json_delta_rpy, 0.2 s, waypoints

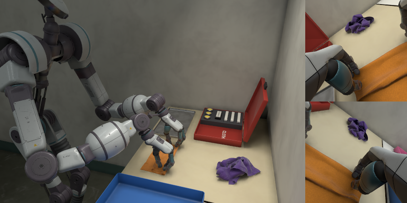R 669 -41 28, -2 -1 -100, 100 1 -2, 6, tips 21 44 153, 30 71 154, 6 71 154. L 664 176 28, -2 0 -100, -100 0 2, 18, tips 22 -39 153, 30 -77 154, 6 -78 155. Base. Camera 974 -1063 802, -30 87 -38, 94 33 0

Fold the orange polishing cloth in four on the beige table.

{"right": {"position": {"x": 0.0, "y": 0.0, "z": -2.1}, "thumb": {"thumb_x": 0.0, "thumb_y": 0.6, "thumb_z": -0.5}, "index": {"index_x": 0.0, "index_y": -0.4, "index_z": 0.1}, "middle": {"middle_x": 0.0, "middle_y": 0.1, "middle_z": 0.0}}, "left": {"position": {"x": 0.1, "y": 0.0, "z": -1.7}, "grip": 0.16, "thumb": {"thumb_x": 0.1, "thumb_y": 0.4, "thumb_z": 0.1}, "index": {"index_x": 0.3, "index_y": -0.2, "index_z": 0.6}, "middle": {"middle_x": -0.3, "middle_y": -0.2, "middle_z": 0.4}}, "base": {"forward": 0.2, "left": 0.0, "turn_left": 0.0}}
